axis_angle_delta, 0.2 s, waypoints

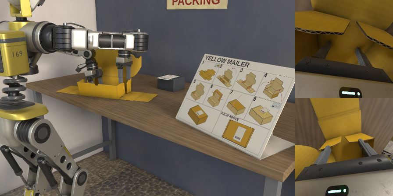R 465 -218 92, -4 -1 -100, -99 -13 5, 88. L 442 -54 16, 3 -21 -98, 99 13 0, 78. Base. Camera -802 -1037 438, 84 45 -29, 47 -88 -1

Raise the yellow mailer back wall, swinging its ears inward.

right position: 0.3 0.0 -1.4; rotation: 0.47 -0.88 0.00 0.5; gripper: 8.1
left position: 0.2 0.1 -1.7; rotation: 0.49 0.24 0.84 0.5
base: 0.0 0.0 0.0
